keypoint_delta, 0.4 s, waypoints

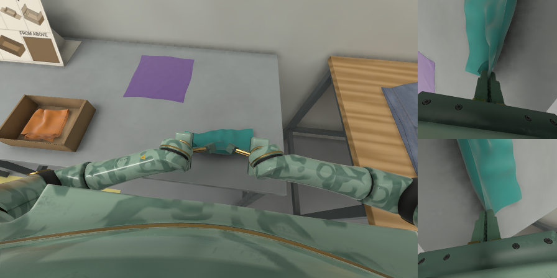R 149 579 239, 5 88 47, 8 -48 87, 2. L -70 577 260, 6 87 50, -9 50 -86, 3. Base. Head 7 63. Camera 1399, 0 89 45, 100 0 0

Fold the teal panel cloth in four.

R499519485499495512499498503 L498520485501494513500497505
